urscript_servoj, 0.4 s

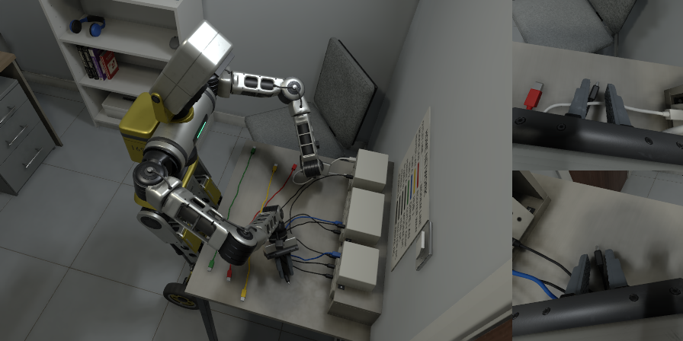R joints 80 21 -126 96 -134 90 -32, 461 -211 29, 41 -58 -70, -82 -58 -1, 24. L joints 82 22 -122 78 -116 93 -29, 479 274 44, 7 70 -71, 100 -10 0, 24. Torso joints 420. Base. Camera 493 -755 1285, -16 59 -79, 96 28 1
servoj([1.4022, 0.3645, -2.1907, 1.6687, -2.3475, 1.5641, -0.5594]) # right
rq_move(200) # right
servoj([1.4250, 0.3822, -2.1315, 1.3686, -2.0260, 1.6155, -0.4982]) # left
rq_move(200) # left
set_torso([0.420])
set_base([0.000, 0.000, 0.0000])

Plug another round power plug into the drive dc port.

servoj([1.3716, 0.3512, -2.2009, 1.6267, -2.3655, 1.5387, -0.5563]) # right
servoj([1.4179, 0.4024, -2.1949, 1.4647, -2.1474, 1.5331, -0.5259]) # left
